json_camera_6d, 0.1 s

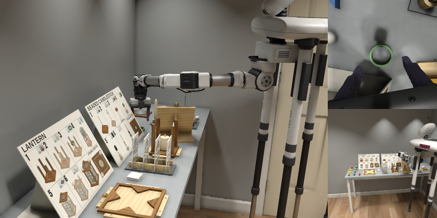R -134 57 1932, -3 96 29, 97 -4 22, 75. Base. Camera 672, 3 -96 -28
{"arm": {"position": [-0.134, 0.057, 1.932], "rotation": [-0.223, -0.284, 0.933, 0.974, -0.040, 0.221], "gripper": 0.075}, "base": [0.000, 0.000, 0.000]}

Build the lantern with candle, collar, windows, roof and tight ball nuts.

{"arm": {"position": [-0.134, 0.062, 1.934], "rotation": [-0.228, -0.283, 0.932, 0.973, -0.036, 0.228], "gripper": 0.075}, "base": [0.000, 0.000, 0.000]}
